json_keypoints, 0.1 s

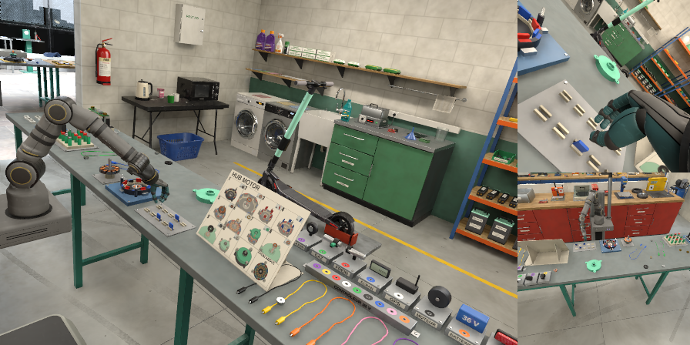R 481 -204 90, 0 0 -100, 100 4 0, 13, tips 12 27 105, 20 52 105, 6 52 105. Base. Camera -276 -1400 773, 70 62 -34, 69 -70 15
{"arm": {"points": [480.7, -204.2, 209.7, 464.9, -204.6, 89.6, 497.4, -203.4, 89.8], "thumb": [12.3, 26.7, 104.6], "index": [19.5, 51.8, 105.4], "middle": [5.6, 51.7, 105.1]}, "base": [0.0, 0.0, 0.000]}

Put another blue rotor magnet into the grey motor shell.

{"arm": {"points": [474.1, -221.0, 163.6, 458.4, -221.7, 43.5, 491.0, -220.9, 43.7], "thumb": [11.6, 27.0, 104.7], "index": [19.5, 51.9, 105.4], "middle": [5.6, 51.6, 105.1]}}
